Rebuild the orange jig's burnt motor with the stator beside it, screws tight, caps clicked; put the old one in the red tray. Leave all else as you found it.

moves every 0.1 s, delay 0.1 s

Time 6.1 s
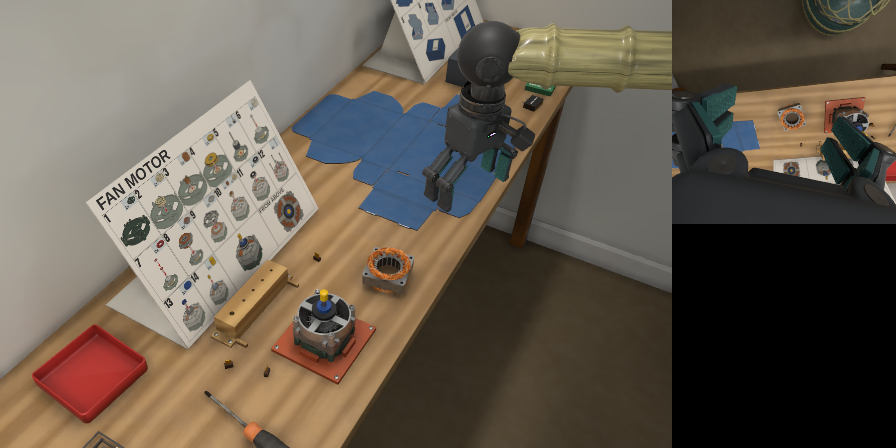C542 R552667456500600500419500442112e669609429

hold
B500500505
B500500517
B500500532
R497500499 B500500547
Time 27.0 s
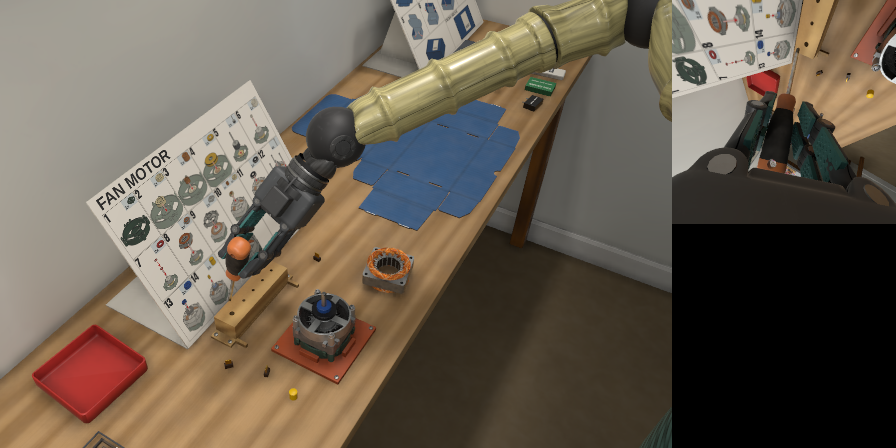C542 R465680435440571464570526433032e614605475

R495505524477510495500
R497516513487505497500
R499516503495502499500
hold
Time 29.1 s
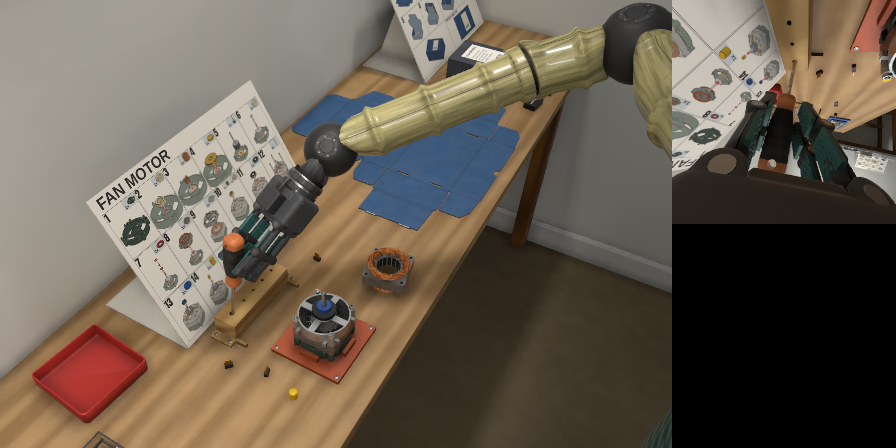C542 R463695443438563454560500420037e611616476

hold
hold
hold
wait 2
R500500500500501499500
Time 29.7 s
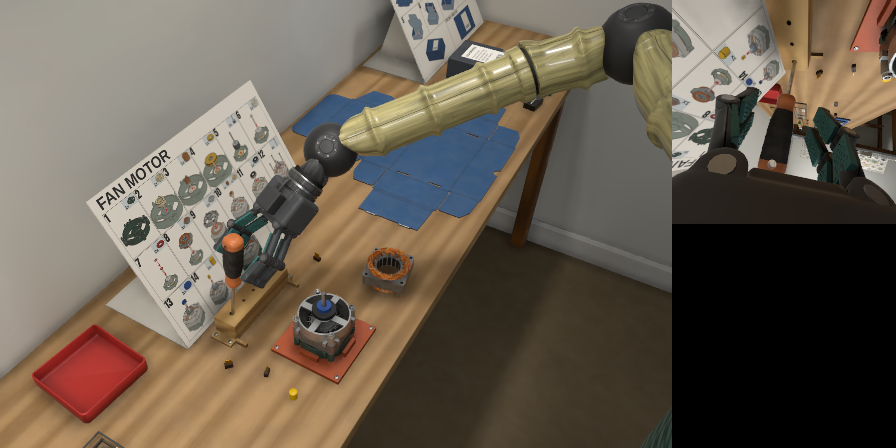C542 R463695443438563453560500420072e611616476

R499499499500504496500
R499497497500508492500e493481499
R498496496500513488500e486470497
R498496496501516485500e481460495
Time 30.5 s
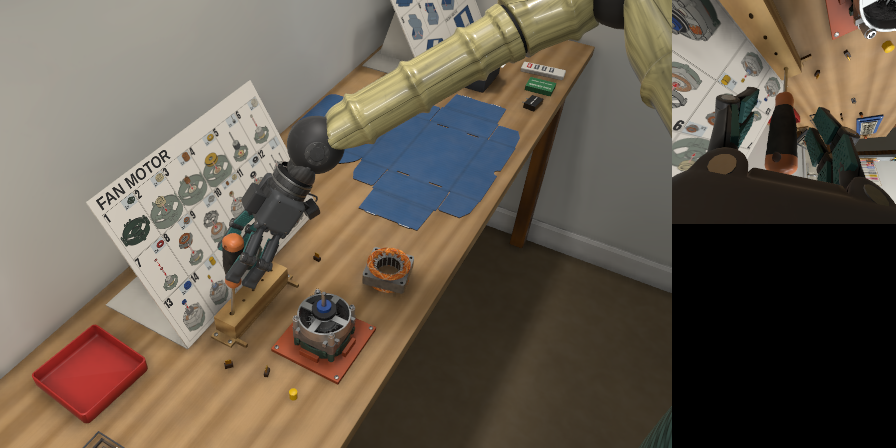C542 R461693441449582476518483403072e594586470

R498494498498527482500e454441470
R498495499498528482500e455450469
R498495499497529482500e457459469
R497496498496529482500
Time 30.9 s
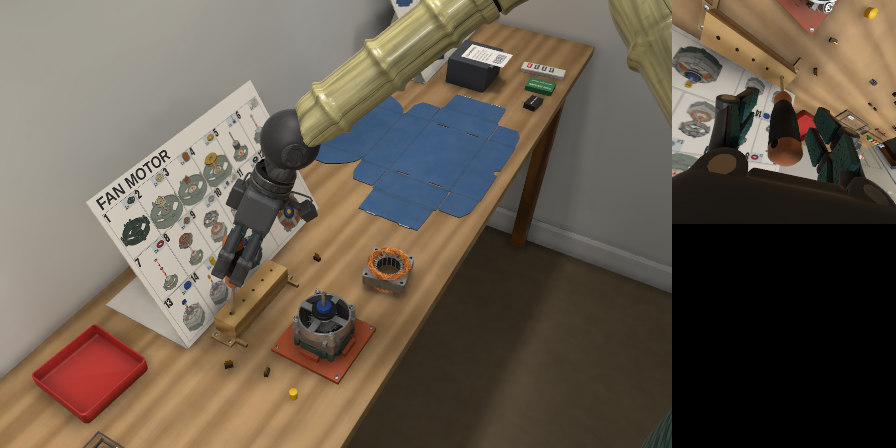C542 R461691441464593490472480406072e577565458

R497496498495529482500
R497497499495529483500
R498496499496528484500
R498497499497521487500e477494485
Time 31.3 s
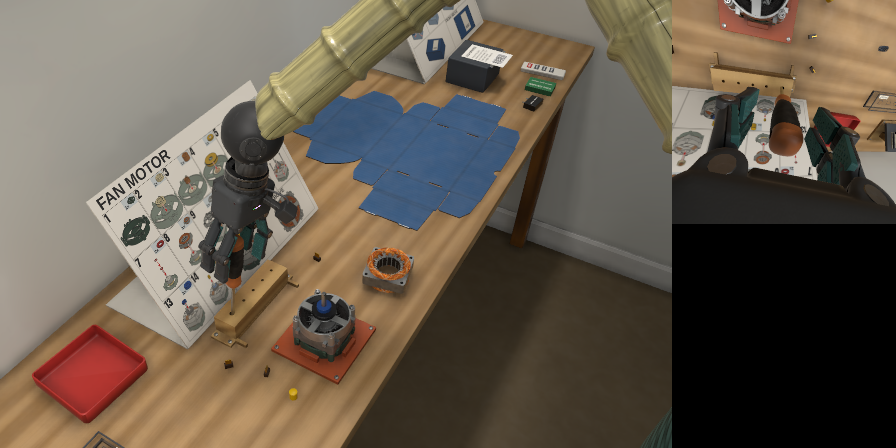C542 R460689441485599494431485429072e562556447

R499498499498514491500
R500499500499507496500
hold
hold
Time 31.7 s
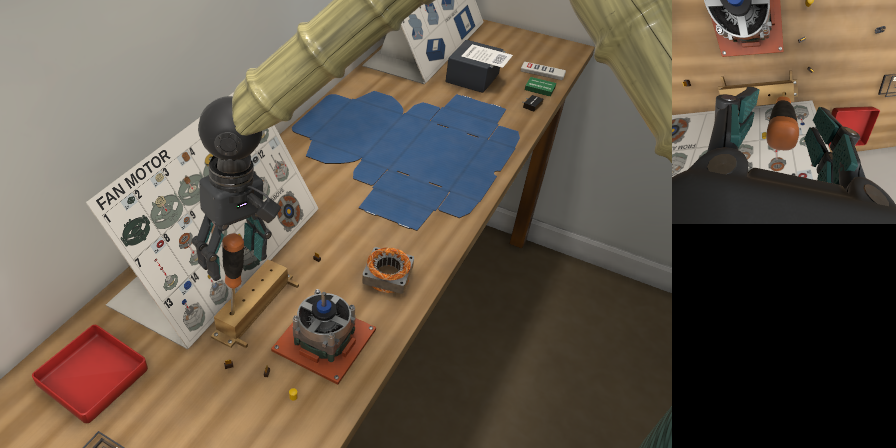C542 R460688441492599494421490439072e558556445

R500499499500496500474
R500499500500493501500
R500499501501492501500
R501499500501493501500
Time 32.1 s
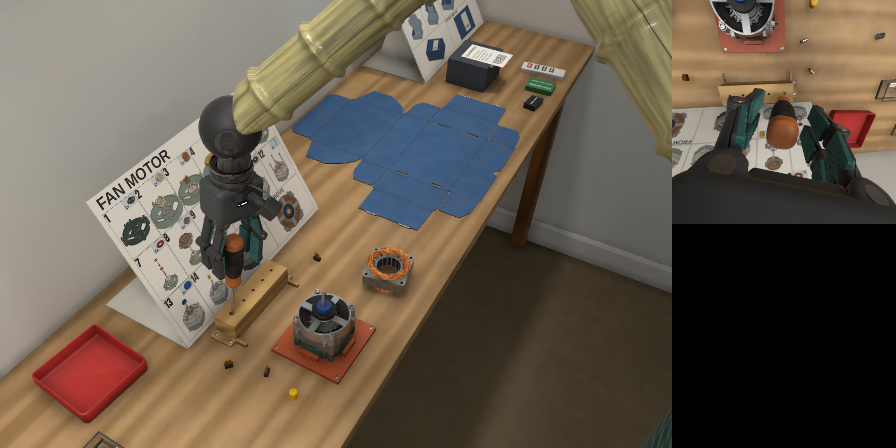C542 R459688441491599494427489433046e559556446

R500499499500495501500
hold
R500500500500500500500
hold
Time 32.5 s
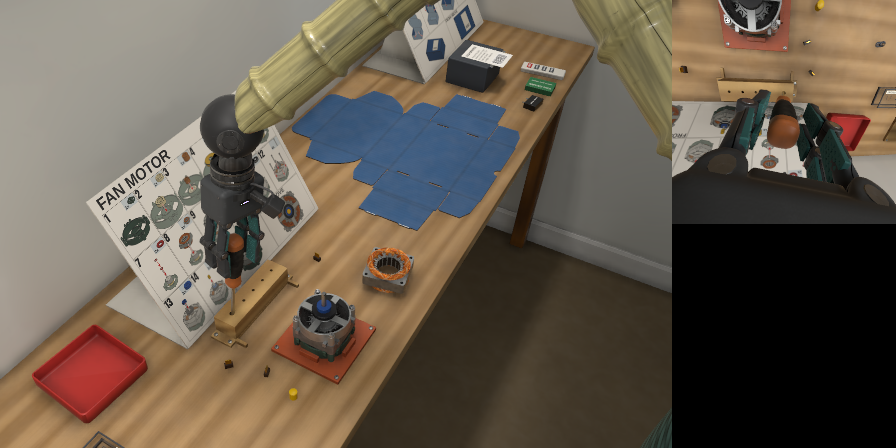C542 R460688441491599493430489430046e560557447

R500500499500500500460
R500499499500500500460
R500499500500500500460
R500500500500500500473
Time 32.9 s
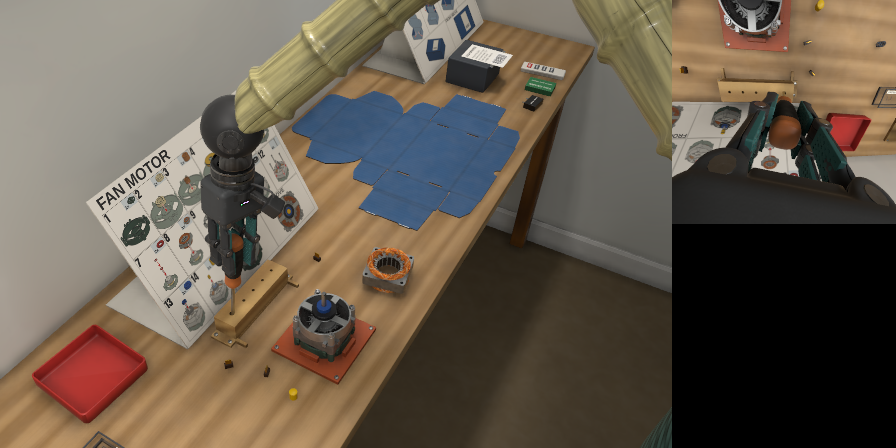C542 R460688441491599493430489430027e560557447

hold
hold
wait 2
R501490500
R502479501e509491498
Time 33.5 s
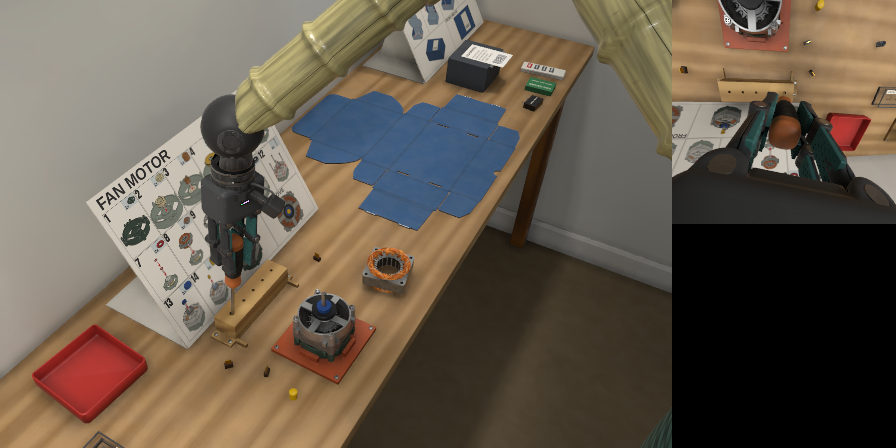C542 R460687441491599493430489430027e561556447

R502468501502500498500e509485494
R502465501504500496500e504481489
R501466500505500493500e497478483
R500472499505500493500e493482483
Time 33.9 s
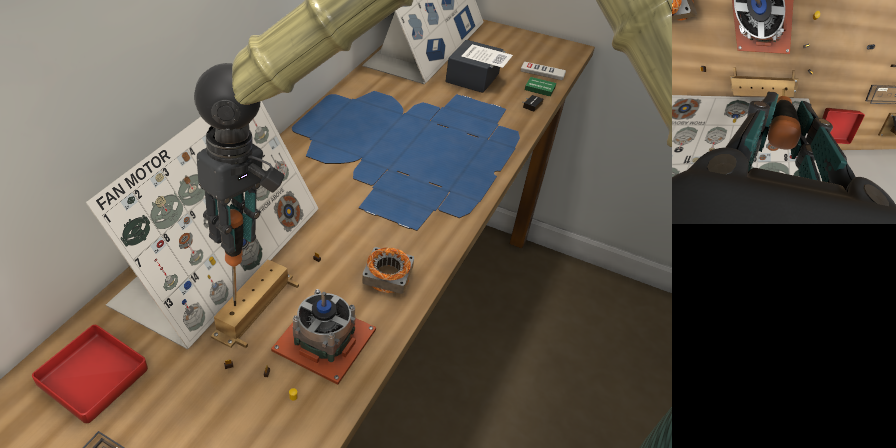C542 R461673441496600497429495430028e563549443

R499483500503500495500
R500494500
hold
hold
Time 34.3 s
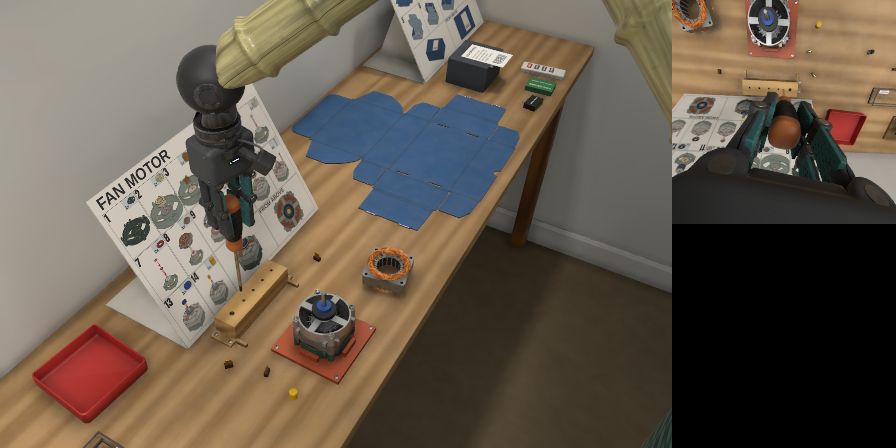C542 R461668442500600500429500430028e562546440

hold
Re505509510
Re511519520
Re513524523
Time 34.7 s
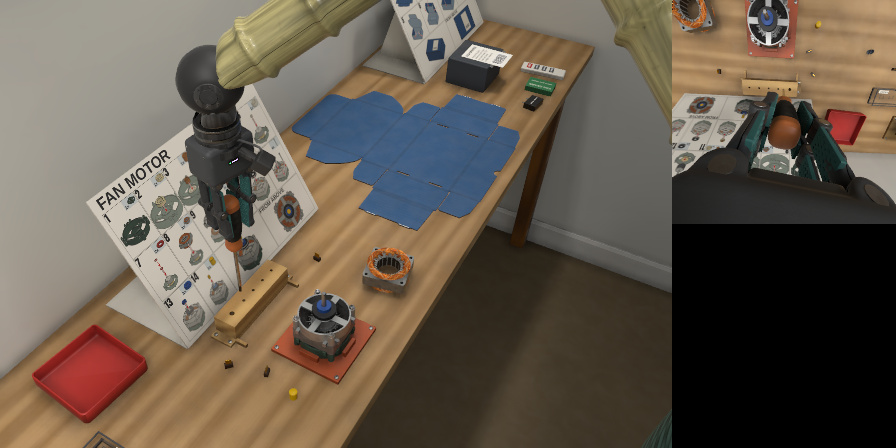C542 R460668441500600500429500430028e564550444

Re513526523
Re512527523
Re511527521
Re510528520
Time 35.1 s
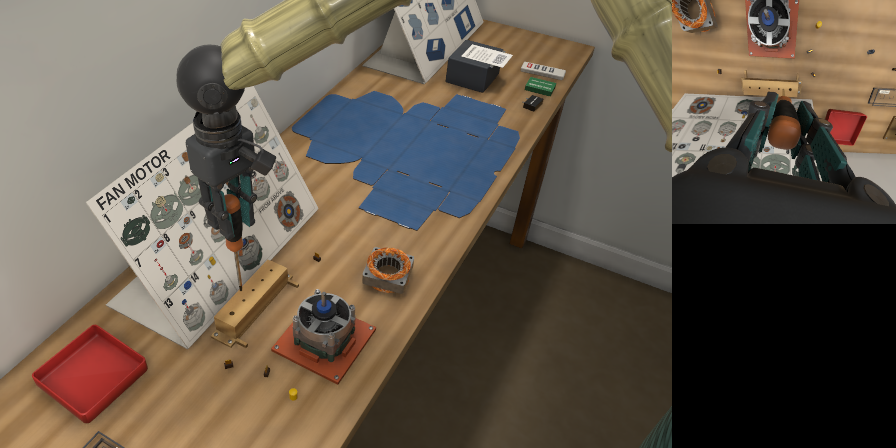C542 R461668441501600500429500430028e569561454

R500500500e510529519
Re509529517
R500499500e508530516
Re507531515
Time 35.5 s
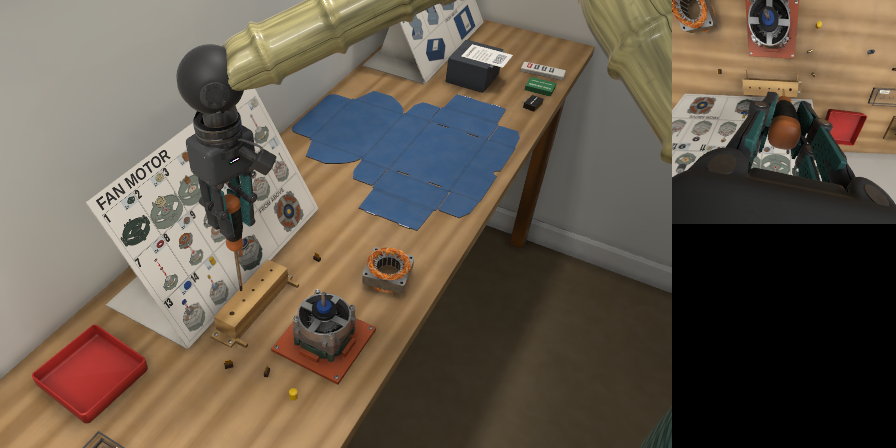C542 R461668441501600499429500429028e573574461

Re505530513
Re506530512
Re505530511
Re504530510
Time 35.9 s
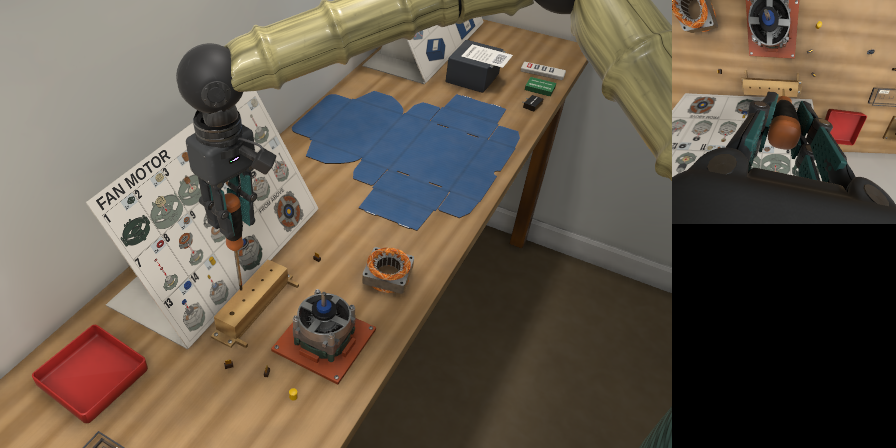C542 R461668441501600499429500430028e576587467

Re504531509
R500500500e504531508
Re501529506
R499499500501500500500e500529505
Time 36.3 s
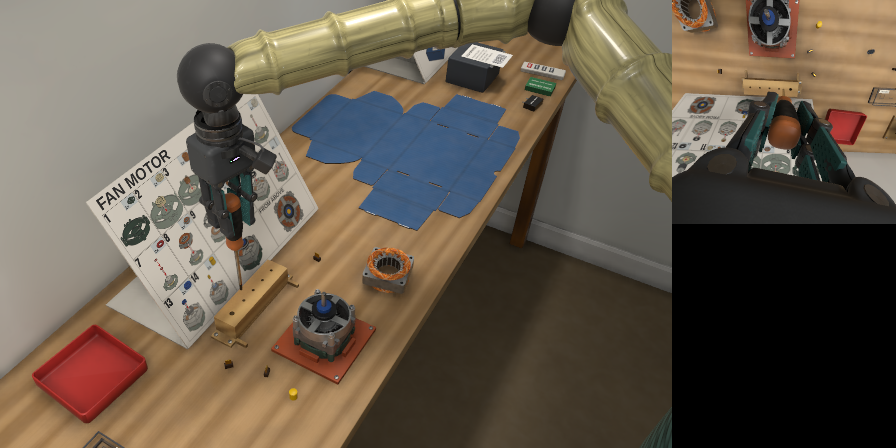C542 R461668442501600499429500429028e577600470

Re500528504
R500500499e501530504
Re500531503
Re500530502
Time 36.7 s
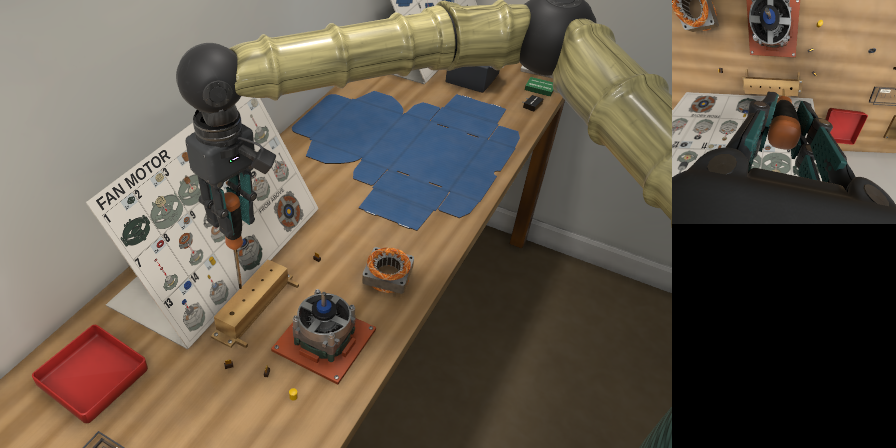C542 R461668442500600500429500429028e577613472

hold
hold
R500499499
hold
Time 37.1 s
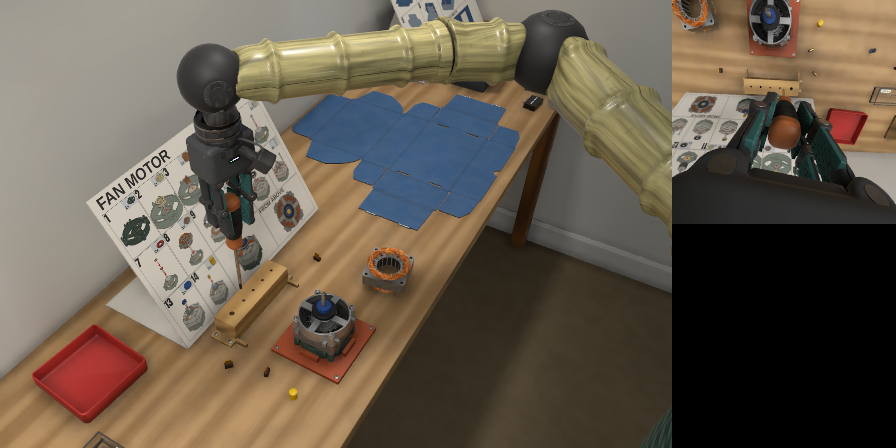C542 R461668442501600500429500429028e577617472

hold
hold
R505499499500506501500
R511498499500514501500
R520497501500523500500e520499505
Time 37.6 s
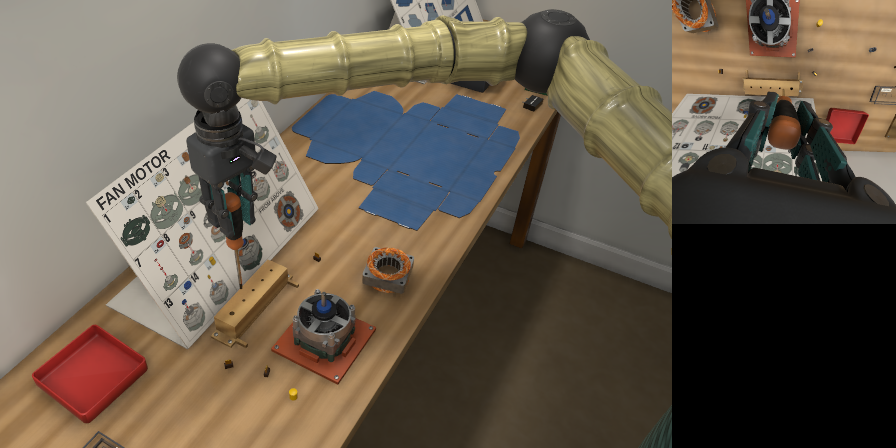C542 R462668441500600500425500434028e579617472

R527497501500532500500e525502506
R533497501499539500500e533500507
R537496501499544500500e535497506
R538496501499545500500e537500506
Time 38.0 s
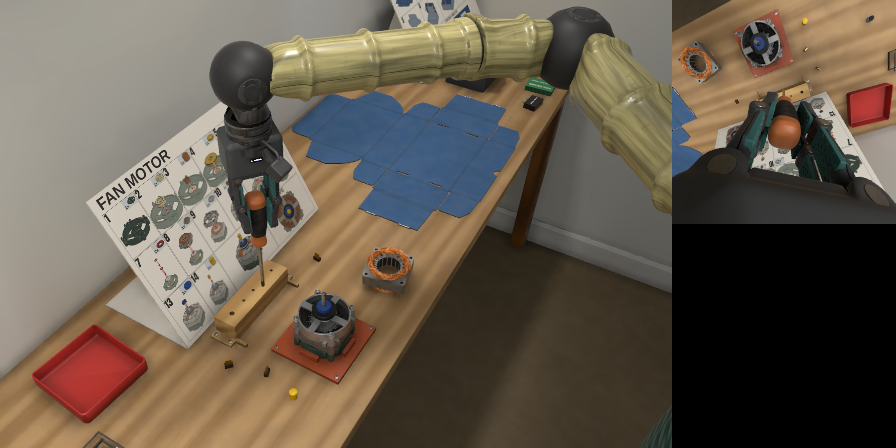C542 R474667442499600500402499479028e592616475

R537495501500545500500e538500505
R533496501500541500500e533498503
R528500500499534500500e526501501
R517504501499522500500
